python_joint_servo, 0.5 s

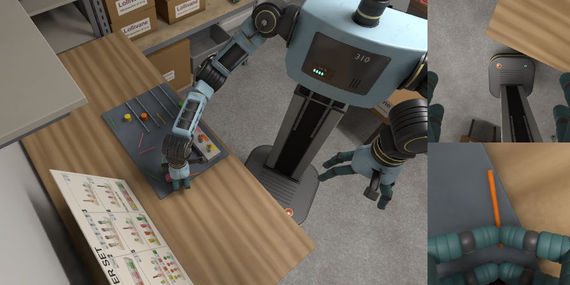R joints 19 32 -18 86 -145 95 152, 475 -321 -1, 0 0 -100, 76 65 0, 0, tips 19 -6 108, 19 6 108, -19 6 108, -19 -7 108. L joints 102 37 -76 102 -76 109 -22, 434 127 370, 0 0 -100, 0 -100 0, 112, tips 19 66 131, 19 -66 131, -19 -66 131, -19 66 131. Torso joints 783. Base. Camera 830 -38 965, -48 -22 -85, -48 88 4
right.servo_j([0.327, 0.551, -0.308, 1.498, -2.534, 1.662, 2.652])
right.gripper.move(0.000)
right.move_thumb(0.019, -0.006, 0.108)
right.move_index(0.019, 0.006, 0.108)
right.move_middle(-0.019, 0.006, 0.108)
right.move_ring(-0.019, -0.007, 0.108)
left.servo_j([1.782, 0.654, -1.324, 1.774, -1.319, 1.898, -0.387])
left.gripper.move(0.112)
left.move_thumb(0.019, 0.066, 0.131)
left.move_index(0.019, -0.066, 0.131)
left.move_middle(-0.019, -0.066, 0.131)
left.move_ring(-0.019, 0.066, 0.131)
torso.move(0.783)
base.move(0.000, 0.000, 0.000)

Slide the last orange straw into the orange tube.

right.servo_j([0.325, 0.571, -0.287, 1.559, -2.512, 1.712, 2.666])
right.move_thumb(0.019, -0.003, 0.108)
right.move_index(0.019, 0.002, 0.106)
right.move_middle(-0.019, 0.002, 0.106)
right.move_ring(-0.019, -0.002, 0.105)
left.servo_j([1.782, 0.655, -1.323, 1.776, -1.318, 1.898, -0.386])
